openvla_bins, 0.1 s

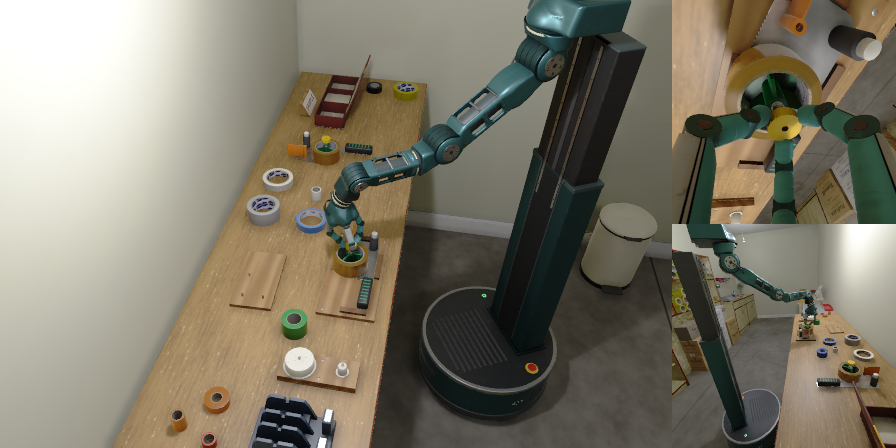R 43 58 1737, 24 78 57, 92 0 -38, 27, tips 0 -22 153, 19 11 152, -18 10 152. Base. Camera 1290, 1 -75 -66

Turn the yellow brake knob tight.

128 127 128 128 160 157 20 128 129 128 127 127 128 129 127 128 128 128 128
